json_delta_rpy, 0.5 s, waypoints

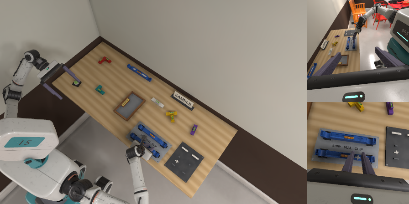R 457 -386 52, 50 -9 -86, -18 -98 0, 26. L 452 126 364, -10 -86 -51, -99 10 2, 128. Base. Camera 95 -633 1439, 41 24 -88, 48 -87 -2

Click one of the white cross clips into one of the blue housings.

{"right": {"position": {"x": -0.3, "y": -0.8, "z": 0.0}, "rotation": {"roll": 0.2, "pitch": 0.4, "yaw": 0.0}, "grip": 0.00}, "left": {"position": {"x": 0.3, "y": 0.1, "z": -0.2}}, "base": {"forward": 0.3, "left": 0.0, "turn_left": 0.0}}
